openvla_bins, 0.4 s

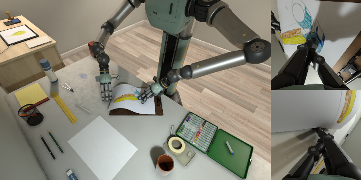R -184 41 926, 6 99 12, 24 10 -97, 0, tips 0 28 139, 23 8 155, 0 40 157, -23 9 155. L 63 56 915, -65 58 49, 75 38 54, 0, tips 0 -20 143, 23 -10 155, 0 -34 158, -23 -10 156. Camera 722, 0 -68 -73

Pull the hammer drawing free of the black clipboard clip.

127 125 125 128 128 128 0 128 127 128 128 133 129 128 128 128 128 128 128 128 128 128 128 128 128 0 128 127 127 128 128 128 128 128 128 128 128 128
